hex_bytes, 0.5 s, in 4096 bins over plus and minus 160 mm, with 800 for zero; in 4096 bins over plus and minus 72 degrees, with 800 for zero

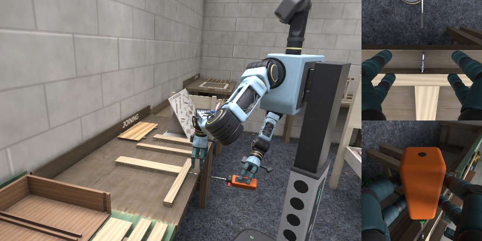R 315 586 938, -49 55 -68, -15 -82 -55, 34, tips 19 -25 130, 19 26 131, -19 26 131, -19 -25 130. L 110 518 995, 0 100 0, -28 0 -96, 79, tips 18 48 131, 19 -48 131, -19 -48 131, -19 47 131. Base. Camera 1376, 1 31 95, 100 -4 0

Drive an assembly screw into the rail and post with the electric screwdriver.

6A47F5865800800800D3380080080080080080080080080080080080080080080080080080048C800800800800800800800800800800800800800800800
